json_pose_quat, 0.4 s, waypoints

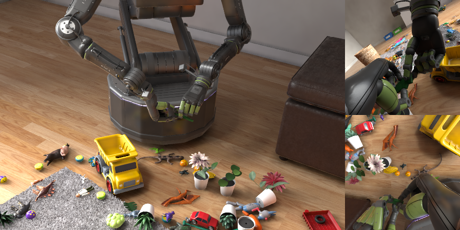R 382 -34 277, -5 95 -30, 13 -30 -95, 0, tips 15 36 124, 16 53 125, 7 45 63, -10 42 56, -22 41 51. L 394 -10 264, 18 -31 -93, -77 54 -33, 11, tips 17 -28 107, 18 -64 108, 6 -45 63, -10 -43 56, -22 -42 50. Camera 1688 -386 1119, -82 21 -53, 23 97 3
{"right": {"position": [0.382, -0.034, 0.277], "rotation": [0.590, -0.805, -0.065, -0.019], "gripper": 0.000, "thumb": [0.015, 0.036, 0.124], "index": [0.016, 0.053, 0.125], "middle": [0.007, 0.045, 0.063], "ring": [-0.010, 0.042, 0.056], "little": [-0.022, 0.041, 0.051]}, "left": {"position": [0.394, -0.010, 0.264], "rotation": [0.010, -0.443, 0.877, -0.185], "gripper": 0.011, "thumb": [0.017, -0.028, 0.107], "index": [0.018, -0.064, 0.108], "middle": [0.006, -0.045, 0.063], "ring": [-0.010, -0.043, 0.056], "little": [-0.022, -0.042, 0.050]}}

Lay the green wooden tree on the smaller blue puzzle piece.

{"right": {"position": [0.382, -0.035, 0.277], "thumb": [0.017, 0.053, 0.117], "index": [0.020, 0.035, 0.116], "ring": [-0.011, 0.043, 0.055], "little": [-0.021, 0.041, 0.051]}, "left": {"gripper": 0.017, "thumb": [0.016, -0.023, 0.108], "index": [0.017, -0.068, 0.108], "middle": [0.006, -0.044, 0.063], "ring": [-0.010, -0.044, 0.055]}}
